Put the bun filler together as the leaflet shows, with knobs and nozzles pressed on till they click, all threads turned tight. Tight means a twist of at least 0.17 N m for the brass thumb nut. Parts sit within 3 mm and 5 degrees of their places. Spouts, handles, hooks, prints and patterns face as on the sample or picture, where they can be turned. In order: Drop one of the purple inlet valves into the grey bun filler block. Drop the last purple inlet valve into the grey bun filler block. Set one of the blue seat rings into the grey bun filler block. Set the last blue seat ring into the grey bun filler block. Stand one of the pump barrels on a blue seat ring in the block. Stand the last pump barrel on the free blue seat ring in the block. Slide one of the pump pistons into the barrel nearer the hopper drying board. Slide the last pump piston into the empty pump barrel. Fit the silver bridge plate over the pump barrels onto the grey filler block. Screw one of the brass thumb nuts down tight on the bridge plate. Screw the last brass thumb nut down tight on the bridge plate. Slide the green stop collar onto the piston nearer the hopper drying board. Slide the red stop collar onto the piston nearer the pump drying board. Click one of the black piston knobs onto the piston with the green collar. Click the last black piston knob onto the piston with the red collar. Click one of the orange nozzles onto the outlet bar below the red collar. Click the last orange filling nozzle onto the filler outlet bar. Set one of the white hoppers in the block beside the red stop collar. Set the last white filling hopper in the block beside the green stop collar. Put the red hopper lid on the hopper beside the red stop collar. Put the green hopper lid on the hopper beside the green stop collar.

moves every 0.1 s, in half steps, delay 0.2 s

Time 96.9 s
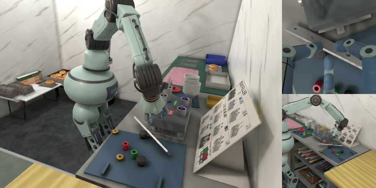C524 R517606420523582553530546416024t500479645i517509644m483510644e475510453

R493526491
R498506499500502500500
hold
hold
R503508503
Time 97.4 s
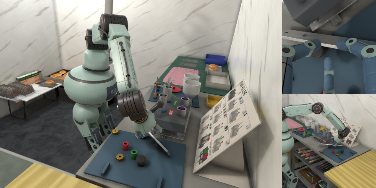C524 R515614416531577556518553417031t500476647i520512646m480512646e473517450

R505518508501498498500
R507520511
R506520513
R505520515
R508520514
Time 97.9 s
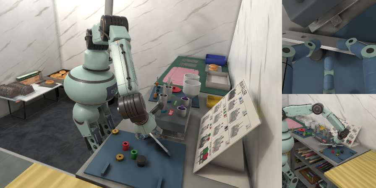C524 R516617418531577557519553418031t500476647i520512646m480512646e474519450

R508518512
R507516511
R504508508
hold
R500500500
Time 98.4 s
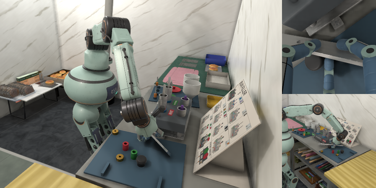C524 R518622422531576557519553418031t500476647i520512646m480512646e476520450

hold
Rt500506500i496498500m504498500
hold
Rt500506500i496497500m504498500
Rt500506500i496497500m504497500
Rt500506500i496497500m504497500
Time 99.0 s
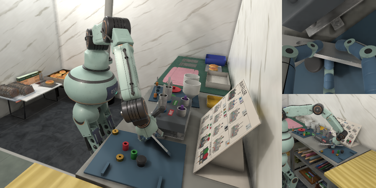C524 R518622422531577557519553418023t500482647i517510646m483510647e476520450

Rt500506500i496498500m504497500
Rt500506500i496498500m504498500
Rt500506500i496498500m501500500
Rt500506500i496498500
Rt500500499i495497500m500500499
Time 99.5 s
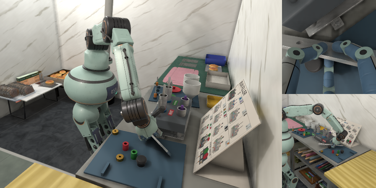C524 R518622422531577557519553418011t500490647i512507647m486508647e476520450

Ri495497500
Ri495497500
Rt500502499i498499499m501499499
Rt500507497i493496495m508495496
Rt500510496i490495493m511493495
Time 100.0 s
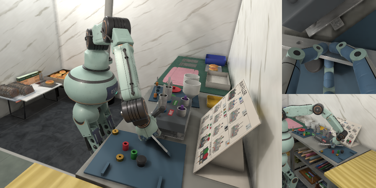C524 R518622422531577557519553418008t500490647i508504648m485509647e476520450

Rt500510495i488494492m513492493
Rt500511494i487493491m515492492
Ri486492490m516491491
Rt500511494
Rm515491491
hold
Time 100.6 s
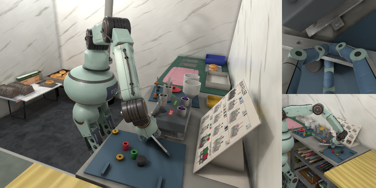C524 R518622422531577557519553418003t500493646i506503646m487508646e476520450

hold
R500498500
R500496500
R498494499
R498492499
R498490499
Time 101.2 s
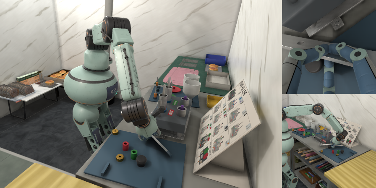C524 R518622422531577557519553418003t500493646i506503646m487508646e476520450

R496488499
R497486497t500512493i484491489m517490490
R497482497t500514492i482490487m519489488
R494480498t500515491i481489486m521487487
R494482498
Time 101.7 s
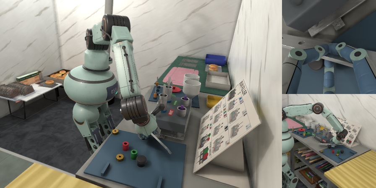C524 R517619421531577556519553418003t500493646i506503646m487508646e475517451

R496484499
R496484499
hold
hold
hold
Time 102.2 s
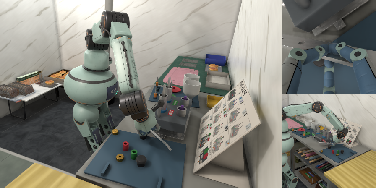C524 R516615421531577556519553418003t500494645i506503646m487508646e474514451

hold
R496480499501502498500
R493460497500504496500
R490440498502508490500
R488428504504512484500
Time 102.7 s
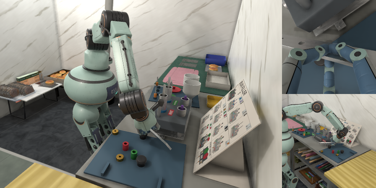C524 R516612421532576556519553417003t500494645i506503646m487508646e473511452

R486428508504518478500
R489432513503520474500
R489434517504522472500
R492436522506522472500
R492440527505520474500
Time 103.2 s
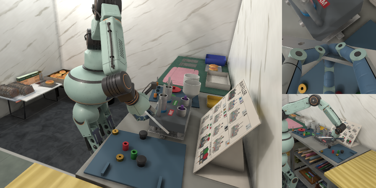C524 R513592423557565550516551416003t500494645i506503646m488508646e464495457

R495442530505520474500
R497444537505520474500
R499448542506520472500
R501454548504522472500
R505460551503522474500
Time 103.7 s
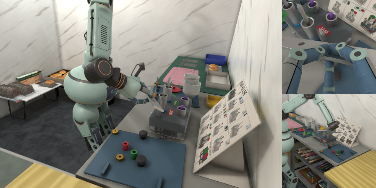C524 R513577431578548540512552415003t500494645i506503646m488508646e457481465

R511466557505520474500
R513476562506520472500
R515486563504520472500
R520492567504520472500
R529498566505520474500
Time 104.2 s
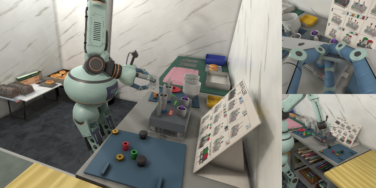C524 R516568446594524523507552415003t500494645i506503646m488508646e456475471

R534504568505518476500
R543510563503512482500
R547514558502508488500
R543514544502504494500
R533510527
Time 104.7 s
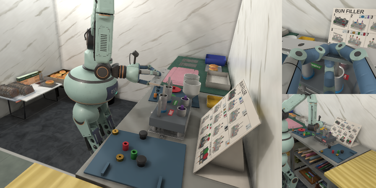C524 R526568463600503507505553416003t500494645i506503646m488508646e467481469

R519506513
hold
hold
hold
hold
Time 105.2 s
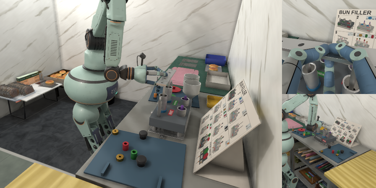C524 R532570468600502506504554416003t500494645i506503646m488508646e472482470

R501504503503502497500
R501508503507504494500
R502510501507504494500
R500510500
R500510500
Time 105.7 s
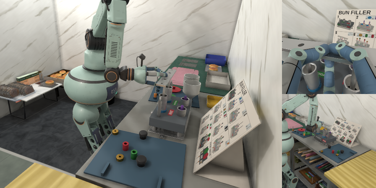C524 R532571468600499505504556417003t500494645i506503646m488508646e474486468

R500510500
R500510500
R500510500
R500510500
R500510500
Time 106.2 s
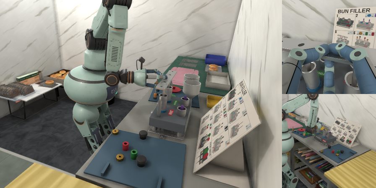C524 R532574468600498504504557418003t500494645i506503646m488508646e475489466

R499512502
R499510502
R500510500
R500510500
R500510500
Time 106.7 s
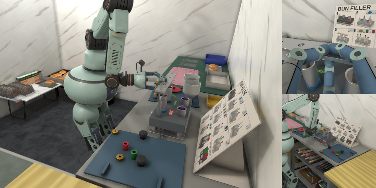C524 R532577468600498504505557418003t500494645i506503646m488508646e476492464

R500510500
R500512500
R500512500
R500510500
R500508500
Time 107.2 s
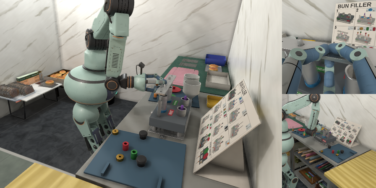C524 R532581468600498504504557418003t500494645i506503646m488508646e477496462

R500508500
hold
hold
hold
R500502500
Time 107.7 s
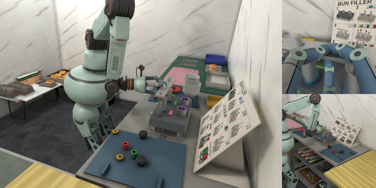C524 R532583468600498504504557418003t500494645i506503646m488508646e478498461

R502504501
R502506501
R500506500
R500506500
R500506500
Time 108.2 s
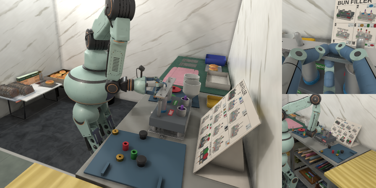C524 R532584468600498504504557418003t500494645i506503646m488508646e478499461

R500508500
R500508500
R500508500
R500508500
R500510500
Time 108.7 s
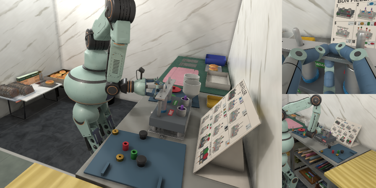C524 R532586468600498504504557418003t500494645i506503646m488508646e479501459

R500508500
R500506500
R500504500
R500502500
hold
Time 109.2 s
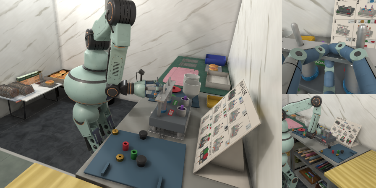C524 R532589468600498504504557418003t500494645i506503646m488508646e480504458

hold
R500502500t500510494i487493491m513491492
Rt500502499i497498499m503498499
R499502502t500499500i501501500m499501500
R499502504t500497500i503502500m497502500
R498502506t500492500i507505500m494503500
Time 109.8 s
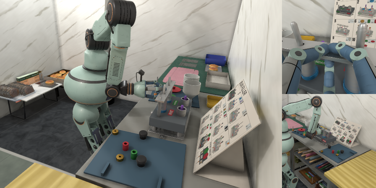C524 R532589468600498504505557418005t500492646i508503646m487509646e480504458

R493502508t500488500i510508500m491504500
R486500510t500487500i510509500m495502500
R475500510502500501500t500492500i508506500
R458500514504502501500t500491500i509505500m496502500
R443500515503504503500
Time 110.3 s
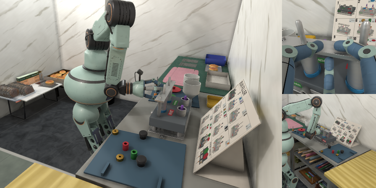C524 R529589471600498504504557418029t500478646i518511646m480512646e478505457

R438508500493502506500i504502500
R443518481479496509500
R455520472466486511500
R467516473456478509500
R477514476452474508500
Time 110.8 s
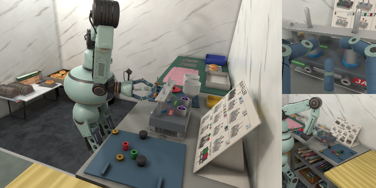C524 R513593468599507508504542409040t500472646i524514646m476514646e462504451

R479512475448472508500
R477512475445468509500
R477512476445466511500
R479510475445464511500
R481510476445464511500
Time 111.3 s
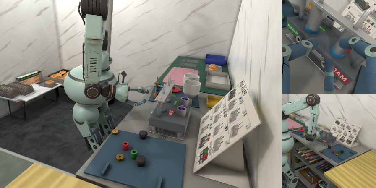C524 R507596463594522527528499404040t500472646i524514646m476514646e454496453

R481510476444462513500
R479510477442458512500
R481508478445456511500
R481510478446454514500
R481510476446452512500
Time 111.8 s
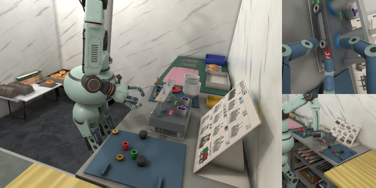C524 R501600457577550540562458434040t500472646i524514646m476514646e455486460

R481510476448450513500
R482508478451450512500
R482508478453450510500
R481510478455448511500
R481510478457448512500
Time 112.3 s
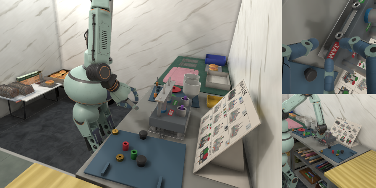C524 R495603451550577539585448494040t500472646i524514646m476514646e459479468

R482510478460448511500
R482510480462446511500
R482510480464446512500
R481510478466446511500
R481510478469446510500
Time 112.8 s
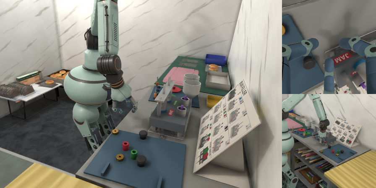C524 R489607444525594525577465554040t500472646i524514646m476514646e463475474

R480512480471446510500
R480514480472444511500
R479516477474446512500
R473524471477450511500
R468530465482458508500
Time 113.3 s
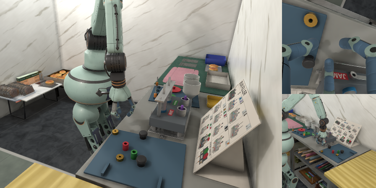C524 R482611437507600506539492592040t500472646i524514646m476514646e466474476

R473536471491476507500
R482536480
R491522490
R497508497
hold
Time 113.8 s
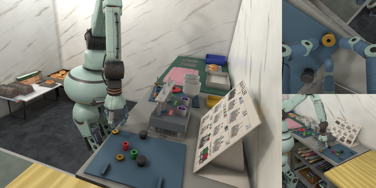C524 R476619431501600500520500598040t500472646i524514646m476514646e466479470

hold
R500516500501500503500
R500534500
R501538503
R501528503
